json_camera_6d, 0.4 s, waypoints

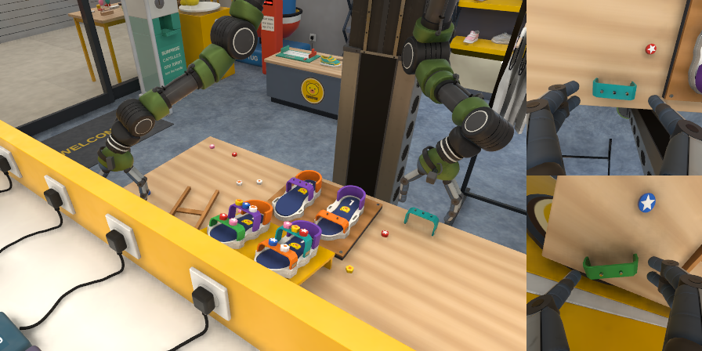R -388 64 1062, 4 93 35, 100 -5 1, 94, tips 0 -57 146, 12 55 146, -12 54 146. L 401 74 948, -4 87 50, -79 -33 51, 97, tips 0 58 145, 12 -56 146, -12 -56 146. Base. Camera 691, -3 -82 -57
{"right": {"position": [-0.388, 0.064, 1.062], "rotation": [-0.026, -0.353, 0.935, 0.999, -0.049, 0.010], "gripper": 0.094, "thumb": [0.000, -0.057, 0.146], "index": [0.012, 0.055, 0.146], "middle": [-0.012, 0.054, 0.146]}, "left": {"position": [0.401, 0.074, 0.948], "rotation": [-0.611, 0.370, -0.700, -0.791, -0.332, 0.515], "gripper": 0.097, "thumb": [0.000, 0.058, 0.145], "index": [0.012, -0.056, 0.146], "middle": [-0.012, -0.056, 0.146]}, "base": [0.000, 0.000, 0.000]}

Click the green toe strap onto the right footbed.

{"right": {"position": [-0.392, 0.077, 1.069], "rotation": [-0.027, -0.326, 0.945, 0.999, -0.044, 0.013], "gripper": 0.079, "thumb": [0.000, -0.049, 0.146], "index": [0.012, 0.045, 0.146], "middle": [-0.012, 0.045, 0.146]}, "left": {"position": [0.401, 0.074, 0.947], "rotation": [-0.611, 0.371, -0.700, -0.791, -0.332, 0.514], "gripper": 0.097, "thumb": [0.000, 0.058, 0.145], "index": [0.012, -0.057, 0.146], "middle": [-0.012, -0.057, 0.146]}, "base": [0.000, 0.000, 0.000]}
